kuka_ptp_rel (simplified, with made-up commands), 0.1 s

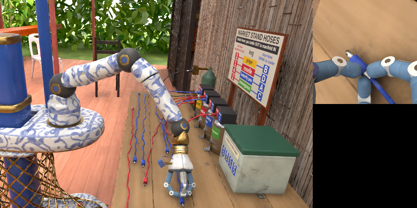R joints 16 58 -11 82 132 -34 107, 564 -366 9, 2 -61 -79, -1 79 -61, 10, tips 0 -14 131, 11 5 132, -11 5 132. Torso joints 499. Base. Camera 404 -1018 606, 7 93 -36, 100 -4 7

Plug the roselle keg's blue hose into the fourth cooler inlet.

PTP_REL {A1 0.11, A2 -1.33, A3 0.43, A4 0.40, A5 0.25, A6 -0.84, A7 -0.78}
GRIP(0.0)
SET_middle({middle_x 1.3, middle_y -0.8, middle_z -0.6})
